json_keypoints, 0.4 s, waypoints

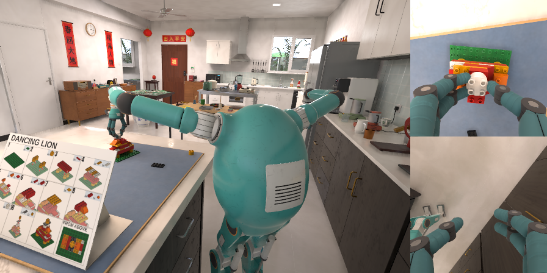R 362 -661 121, -1 -1 -100, -4 -100 1, 45, tips 0 -32 146, 12 30 146, -12 31 147. L 483 566 130, -2 3 -100, 66 -75 -3, 22, tips 0 19 144, 12 -19 146, -12 -19 146. Base. Camera -742 542 502, 88 -36 -31, -36 -93 4
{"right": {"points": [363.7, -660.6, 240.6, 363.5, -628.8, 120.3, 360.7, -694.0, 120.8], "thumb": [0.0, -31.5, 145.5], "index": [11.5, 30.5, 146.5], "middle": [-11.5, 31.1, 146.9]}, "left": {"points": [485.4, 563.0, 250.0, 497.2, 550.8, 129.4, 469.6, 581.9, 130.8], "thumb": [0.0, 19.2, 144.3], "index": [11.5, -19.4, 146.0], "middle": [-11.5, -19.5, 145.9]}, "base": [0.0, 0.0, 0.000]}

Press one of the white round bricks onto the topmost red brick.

{"right": {"points": [364.1, -660.9, 240.3, 363.8, -629.1, 120.0, 360.9, -694.6, 120.6], "thumb": [0.0, -31.5, 145.6], "index": [11.5, 30.1, 146.4], "middle": [-11.5, 31.4, 146.7]}, "left": {"points": [484.5, 563.4, 230.1, 492.4, 556.2, 109.8, 474.3, 576.5, 110.4], "thumb": [0.0, -8.1, 130.5], "index": [11.5, 4.4, 136.3], "middle": [-11.5, 2.6, 136.9]}, "base": [-0.1, 0.1, 0.000]}
